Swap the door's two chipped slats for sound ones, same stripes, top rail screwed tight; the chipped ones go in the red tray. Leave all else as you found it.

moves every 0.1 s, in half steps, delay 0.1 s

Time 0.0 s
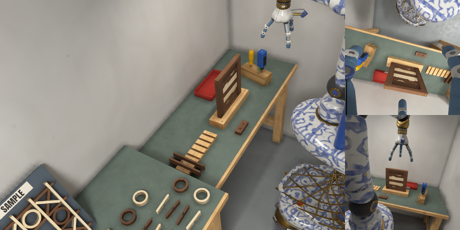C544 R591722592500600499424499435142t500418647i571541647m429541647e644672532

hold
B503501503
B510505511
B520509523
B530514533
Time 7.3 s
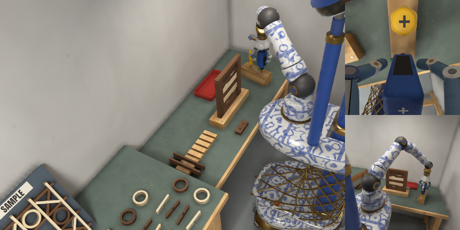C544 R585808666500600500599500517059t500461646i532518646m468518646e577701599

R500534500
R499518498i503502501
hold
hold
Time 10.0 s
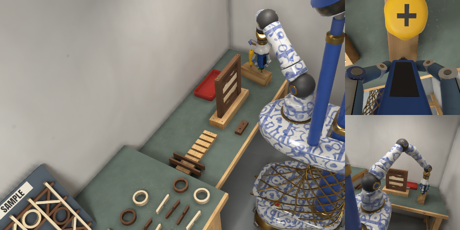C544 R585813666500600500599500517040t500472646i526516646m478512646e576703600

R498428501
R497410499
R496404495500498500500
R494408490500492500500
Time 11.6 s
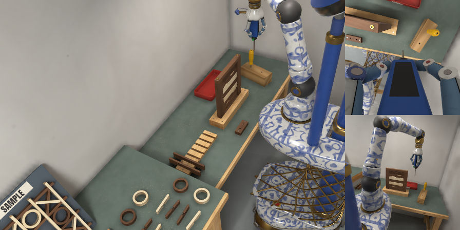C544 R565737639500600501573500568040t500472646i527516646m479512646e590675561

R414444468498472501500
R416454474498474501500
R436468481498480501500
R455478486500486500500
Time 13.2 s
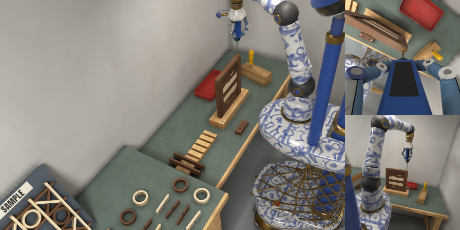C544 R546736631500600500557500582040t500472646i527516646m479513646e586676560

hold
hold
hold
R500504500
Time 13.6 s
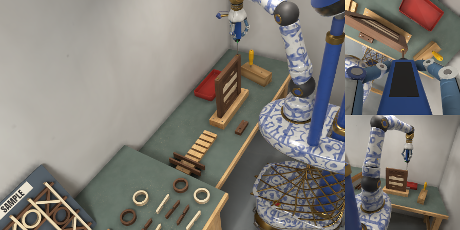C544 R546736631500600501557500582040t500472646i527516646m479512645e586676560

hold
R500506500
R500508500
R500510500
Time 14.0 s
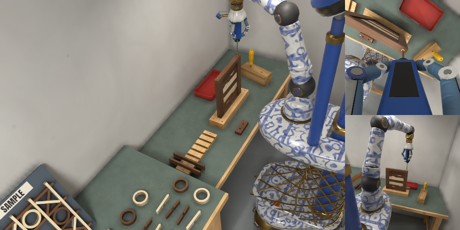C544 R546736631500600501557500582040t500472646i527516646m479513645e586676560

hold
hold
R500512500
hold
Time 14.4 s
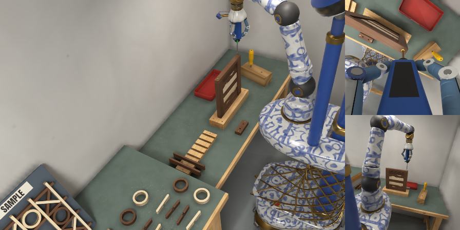C544 R546736631499600501557499582039t500472646i527516646m479512645e586676559

R500512500497498499500
hold
R499510503i468481481m529483481
hold
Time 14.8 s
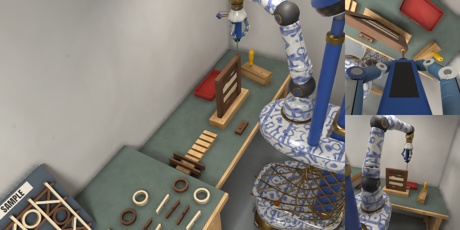C544 R546736631499600501557500582039t500472646i527516646m479513645e586676560

R500512500
hold
hold
hold
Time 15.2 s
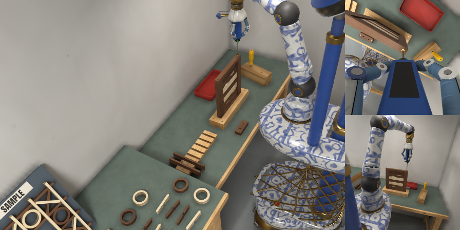C544 R546736631499600501557500582039t500472646i526516646m479512645e586676560

R498512501
hold
hold
R500512500
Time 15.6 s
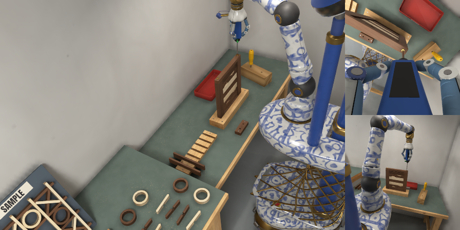C544 R546735631499600501557500582039t500472646i526516646m479512645e586676560

hold
hold
R500512500
hold
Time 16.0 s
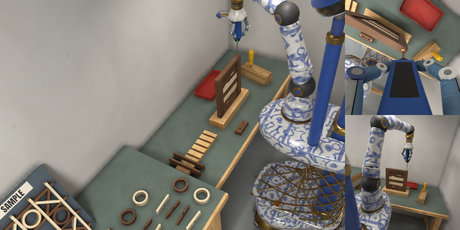C544 R546735631499600501557500582039t500472646i526516646m479512645e586676560

hold
R498512501
hold
hold
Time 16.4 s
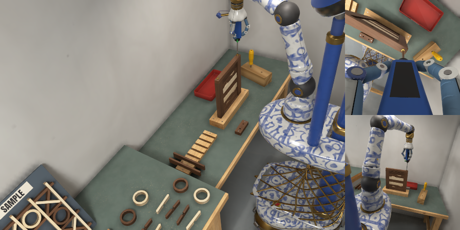C544 R546735631499600501557500582039t500472646i526517646m479512645e586676560

R501512502
hold
hold
hold
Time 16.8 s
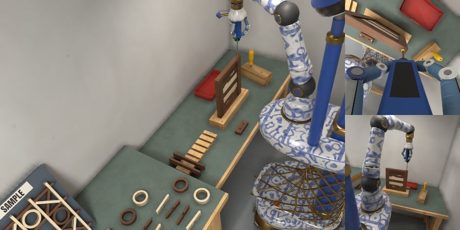C544 R546735631499600501557500582039t500472646i526517646m479512645e586676560

hold
R500486500
R500472500
R496460495
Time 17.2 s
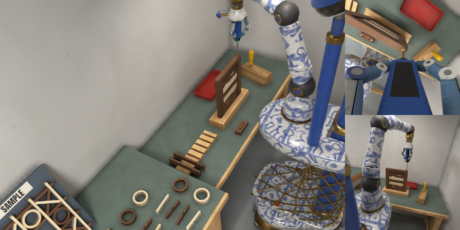C544 R546733631500600500557500582039t500472646i526517646m479512645e586676560

R493460488
R483474474
R473488459
R459496441
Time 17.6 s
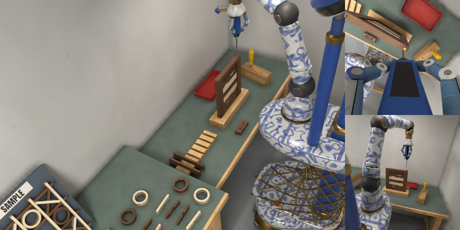C544 R542727626500600500557500582039t500472646i526517646m479512645e586676558

R449498426i469479482m530485481
R441500414
R437500409
R437500409
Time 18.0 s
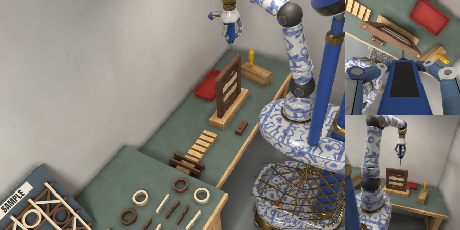C544 R532727611500600500557500582039t500472646i526517646m479512645e588674552

R438500411
R441500414
R447500422
R460500443
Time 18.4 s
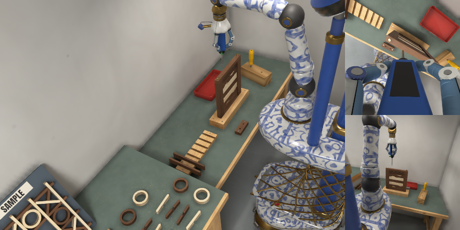C544 R520728593501600500557499582039t500472646i526517646m479512645e587674549

R474498461
R487498479
hold
R500498500
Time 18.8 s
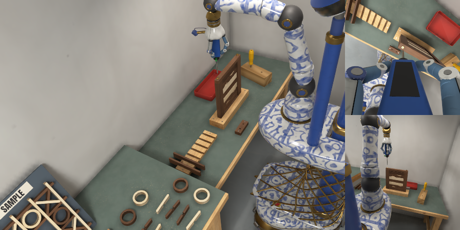C544 R515728585501600500557500582039t500472646i526517646m479512645e586674548

hold
R500500500
R501514502
R501528502i469478481m530486481
R501530502
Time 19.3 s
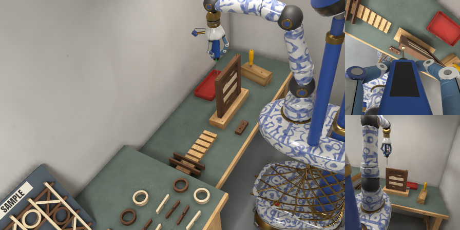C544 R515730586500600500557500582039t500472646i526517646m479512645e586674548

R503528501
R502522499501500502500
R500514500
R502506499
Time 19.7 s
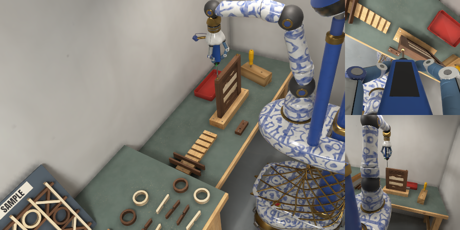C544 R515736586500600500557500582039t500472646i526516646m479512645e587674548

hold
hold
hold
hold
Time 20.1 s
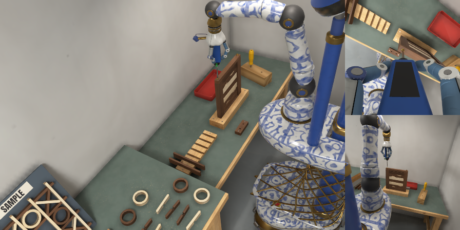C544 R515736586499600500557500582039t500472646i526516646m479512645e587674548

R500504500
R498508501
R498510501
hold
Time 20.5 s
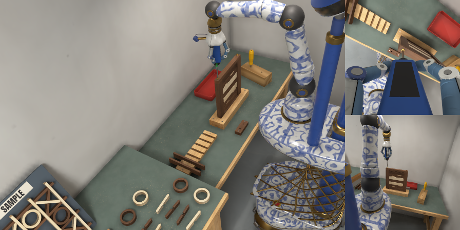C544 R515736586499600500557500582039t500472646i526516646m479512645e587674548

hold
R500512500
hold
hold
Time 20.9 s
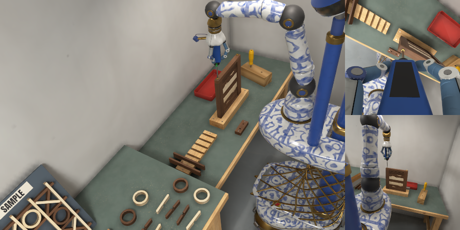C544 R515736586499600500557500582039t500472646i526516646m479512645e587674548

R498512501
hold
R498512501i468480481m529483481
hold
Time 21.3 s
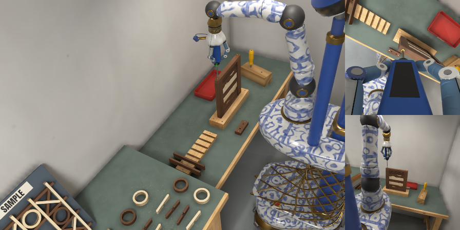C544 R515736586499600500557500582039t500472646i526516646m479512645e587674548

R498512501
hold
R498512501
hold
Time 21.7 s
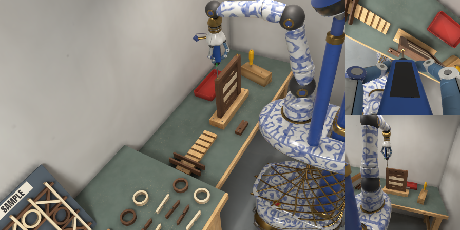C544 R515736586499600500557500582039t500472646i526517646m479512645e587674548

R498512501
hold
R498512501
hold
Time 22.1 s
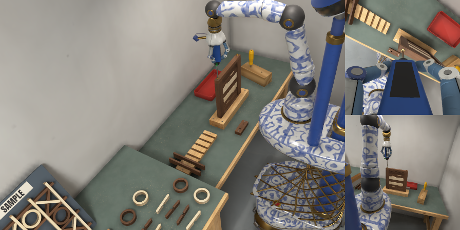C544 R515735586499600500557500582039t500472646i526517646m479512645e587674548

R498512501
hold
R498512501
hold
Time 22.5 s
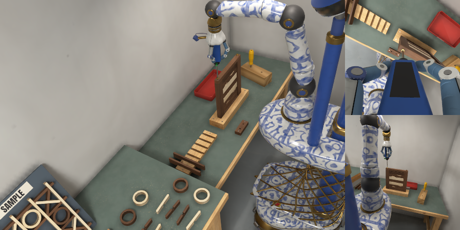C544 R515735586499600500557500582039t500472646i526517646m479512645e587674548

R498512501
hold
hold
R500512500
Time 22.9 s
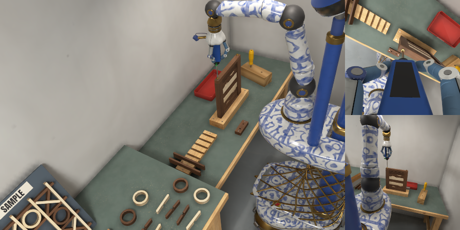C544 R515735586499600500557500582039t500472646i526517646m479511645e587674548

hold
R498510501
hold
hold
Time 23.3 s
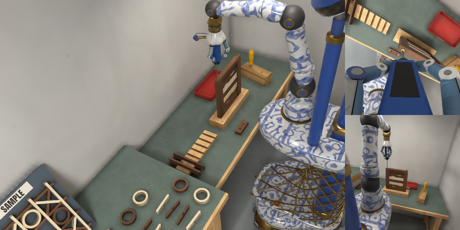C544 R515735586499600500557500582039t500472646i526517646m479511645e587674548

hold
hold
hold
hold
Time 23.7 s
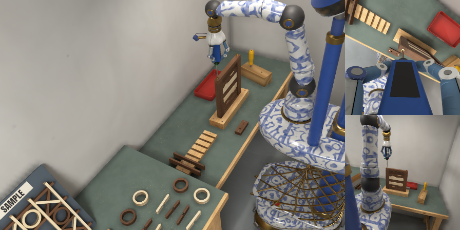C544 R515735586499600500557500582039t500472646i526517646m479511645e587674548

hold
hold
hold
hold
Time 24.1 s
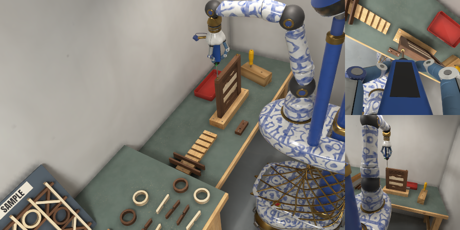C544 R515735586499600500557500582039t500472646i526517646m479511645e587674548

hold
hold
hold
hold
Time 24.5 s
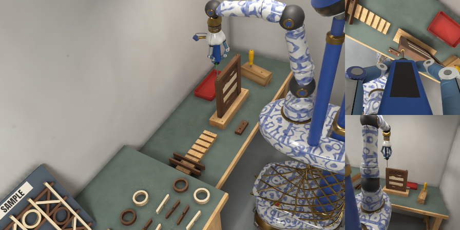C544 R515735586499600500557500582039t500472646i526517646m479511645e587674548

R498496501500500500500
R498486501499500498500
R500474500
R505464502500502500500
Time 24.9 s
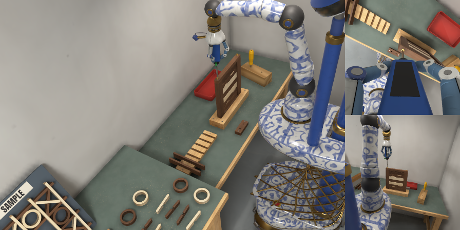C544 R515733586500600500557500582039t500472646i526517646m479511645e587674548

R511462506
R524472516500504500500
R536488526500508500500
R554498538500512500500
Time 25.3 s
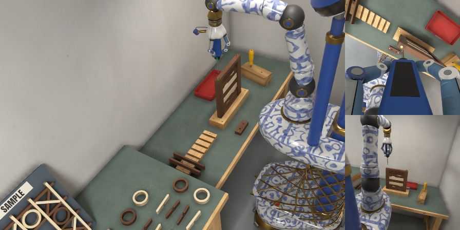C544 R518727588500600500559500581039t500472646i526517646m479511645e589673548

R570500550499514498500t500526487i469479481m530485481
R582500558499516498500
R585502561500518500500
R587508562500520500500
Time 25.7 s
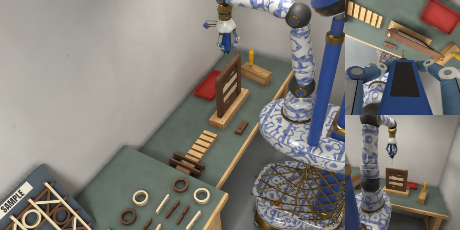C544 R533728598500600500567500574039t500472646i526517646m479512645e596672548

R584514563501520497500
R574530565501520497500
R562546568502520499500
R553560567500518500500
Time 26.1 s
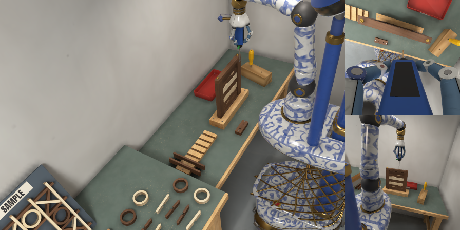C544 R549733612500600500577500564039t500472646i526517646m479512645e599672549

R548568567499518498500
R544570566501518497500
R543570564502518499500
R543570564502518499500
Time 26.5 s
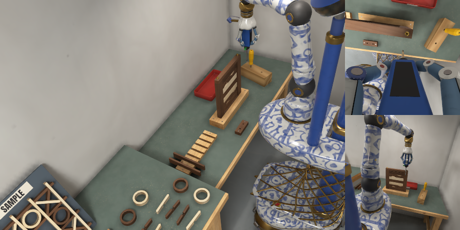C544 R560749628500600499586500551039t500472646i526517646m479512645e593674555

R544570566502518499500
R542570567502518499500
R544570566502520499500
R544570566502520499500
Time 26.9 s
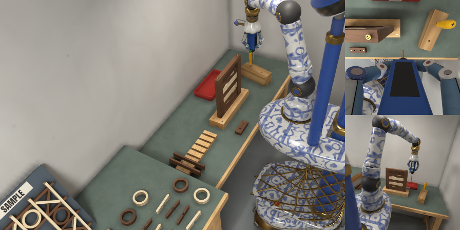C544 R568762640501600499591500541039t500472646i526517646m479512645e585678566

R544572566502518499500
R542572567502518499500
R541570565502518499500
R540566562502518499500
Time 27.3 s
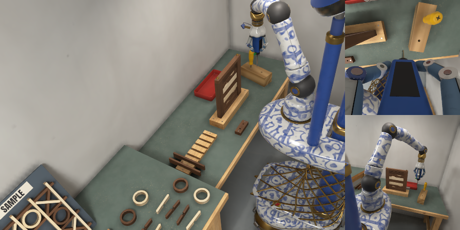C544 R577777654501600499596499528039t500472646i526517646m479512645e580686581

R534558553502514499500
R525544542502512499500
R516530530503508501500
R509514516
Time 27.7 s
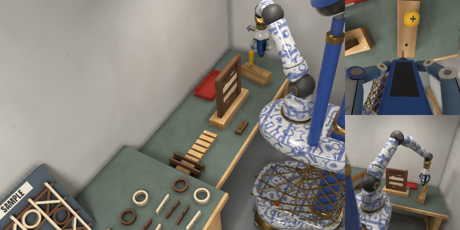C544 R584789664501600498598499518039t500472646i526517646m479512645e579693591

hold
hold
hold
R500510500
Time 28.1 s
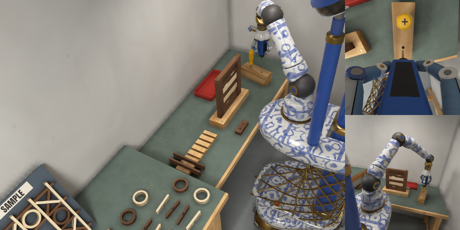C544 R585790665501600499598499517039t500472646i526517646m479512645e579694592

R500522500500498500500
R500530500
R500530500500498500500
R500526500
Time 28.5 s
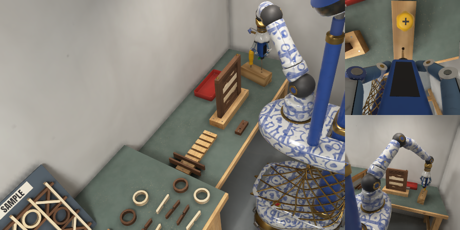C544 R585795665501600499598499518039t500472646i526517646m479512645e579696594

R500520500
hold
R502500499
hold
